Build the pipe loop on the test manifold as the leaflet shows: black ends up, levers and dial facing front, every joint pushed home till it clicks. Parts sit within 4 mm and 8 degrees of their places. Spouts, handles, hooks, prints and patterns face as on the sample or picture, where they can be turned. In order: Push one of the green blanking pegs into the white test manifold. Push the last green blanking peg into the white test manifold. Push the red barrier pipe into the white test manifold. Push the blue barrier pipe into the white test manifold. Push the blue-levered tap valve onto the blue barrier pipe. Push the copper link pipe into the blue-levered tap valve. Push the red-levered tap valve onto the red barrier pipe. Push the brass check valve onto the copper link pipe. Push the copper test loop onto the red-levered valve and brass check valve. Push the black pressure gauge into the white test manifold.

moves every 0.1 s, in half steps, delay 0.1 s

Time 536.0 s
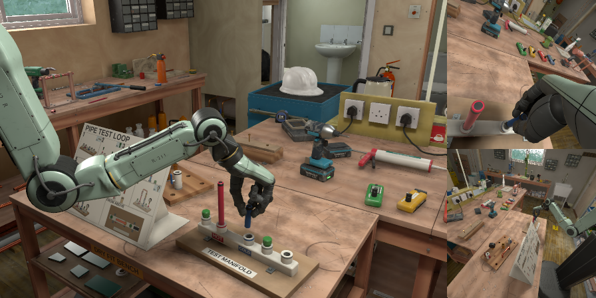C522 R516627461492600498593508535004t519543648i531564650m508567650r487552568e414590430

hold
hold
hold
R499508503496500493500
R499518503493500488500
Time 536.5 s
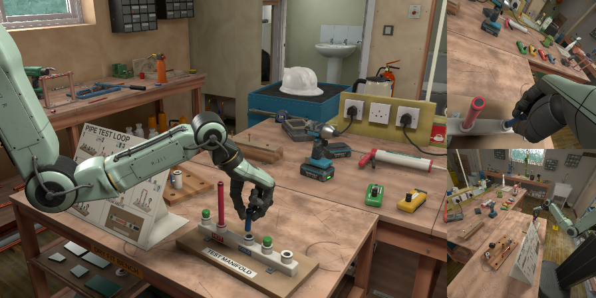C522 R516628460492600497593508535004t520543648i531564650m508567650r487552568e413591430

R496520502497500490500
R498516501
R500512500
R500510500
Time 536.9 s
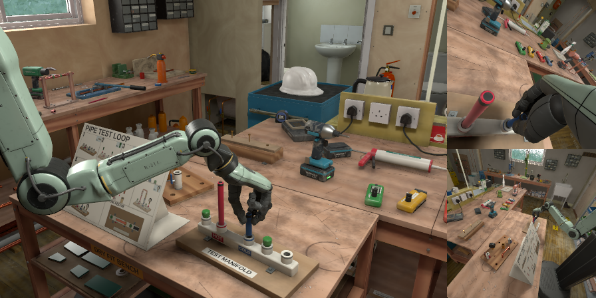C522 R516632461499600495594503535004t520543648i531564650m508567650r487552568e409592430

R500512500
R500512500
hold
hold
